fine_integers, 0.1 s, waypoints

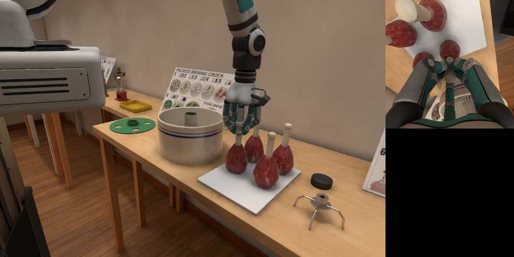R 540 101 1017, 0 0 -100, -57 82 0, 13, tips 0 -14 145, 14 -4 146, 9 12 145, -9 12 146, -14 -4 146. Base. Camera 170 -446 1269, 34 87 -36, 93 -36 2
54047,10083,101682,-9425,29968,32,1346,0,-1407,14534,1359,-424,14569,904,1214,14519,-870,1218,14557,-1359,-406,14558,0,0,0

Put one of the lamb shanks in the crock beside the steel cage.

53990,10121,103893,-9547,29919,12,38,0,-260,13856,-397,119,13441,-113,-170,13487,172,-272,13442,297,145,13455,6,28,-1
